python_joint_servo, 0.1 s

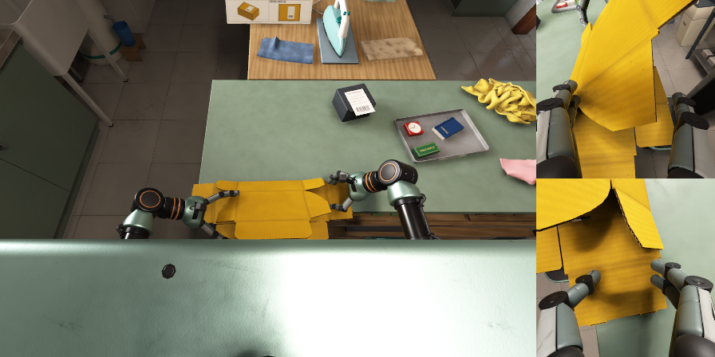R joints -9 16 94 45 -79 3, 391 -218 872, 11 47 -88, 99 -11 7, 69, tips 0 -44 145, 12 42 147, -12 43 147. L joints -19 14 98 71 -81 -18, 299 116 914, 1 -84 -54, -99 7 -13, 126, tips 0 75 146, 12 -74 147, -12 -73 147. Torso joints 890. Base. Head 0 66. Camera 107 3 1628, 41 0 -91, 0 -100 0
right.servo_j([-0.150, 0.285, 1.644, 0.778, -1.381, 0.045])
right.gripper.move(0.069)
right.move_thumb(0.000, -0.044, 0.145)
right.move_index(0.012, 0.042, 0.147)
right.move_middle(-0.012, 0.043, 0.147)
left.servo_j([-0.339, 0.240, 1.702, 1.245, -1.417, -0.307])
left.gripper.move(0.126)
left.move_thumb(0.000, 0.075, 0.146)
left.move_index(0.012, -0.074, 0.147)
left.move_middle(-0.012, -0.073, 0.147)
torso.move(0.890)
base.move(0.000, 0.000, 0.000)
head.move(0.002, 1.150)

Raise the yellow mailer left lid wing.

right.servo_j([-0.157, 0.273, 1.618, 0.768, -1.345, 0.028])
right.move_thumb(0.000, -0.044, 0.146)
right.move_index(0.012, 0.043, 0.147)
right.move_middle(-0.012, 0.042, 0.147)
left.servo_j([-0.309, 0.238, 1.706, 1.248, -1.440, -0.272])
left.move_thumb(0.000, 0.075, 0.145)
left.move_middle(-0.012, -0.065, 0.150)
torso.move(0.889)
head.move(0.004, 1.150)
